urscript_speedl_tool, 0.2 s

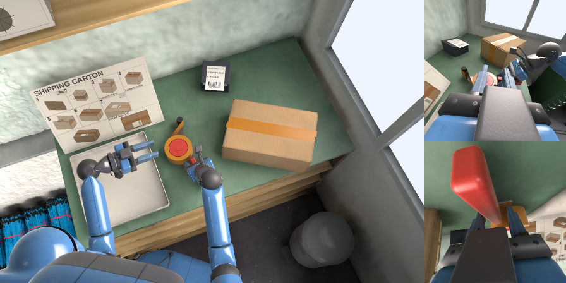R -74 1385 463, -30 78 55, -89 -2 -46, 50. L -210 1224 456, 90 18 40, 41 0 -91, 34. Base. Camera 1416, 0 93 37, 100 0 0

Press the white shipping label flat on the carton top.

speedl(in_tool([-0.092, 0.002, -0.115, 0.00, 0.00, 0.00]), a=5) # right
rq_move(119) # right
speedl(in_tool([0.000, 0.000, 0.000, 0.00, 0.00, 0.00]), a=5) # left
rq_move(163) # left
set_base([0.000, 0.000, 0.00])
